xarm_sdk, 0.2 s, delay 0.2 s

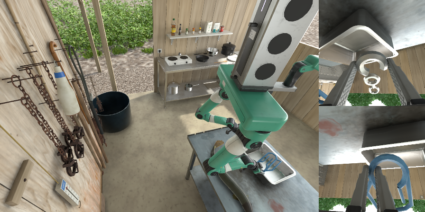R 276 -153 203, 74 10 -67, -8 99 6, 12. L 268 116 203, 71 -18 -68, 19 98 -6, 60. Base. Camera -435 -705 1251, -4 76 -65, 100 6 1
right.set_servo_cartesian([276.3, -153.0, 203.5, 174.9, 47.8, -178.9])
right.set_gripper_position(128)
left.set_servo_cartesian([267.5, 116.3, 203.3, -175.1, 47.1, 172.8])
left.set_gripper_position(633)
base.move(0.0, 0.0, 0.0)

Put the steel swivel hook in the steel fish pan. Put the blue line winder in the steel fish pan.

right.set_servo_cartesian([352.4, -123.8, 181.1, 172.9, 46.5, -181.0])
right.set_gripper_position(87)
left.set_servo_cartesian([335.1, 82.9, 185.0, -172.5, 47.1, 175.8])
left.set_gripper_position(528)
base.move(0.2, 0.0, 0.0)
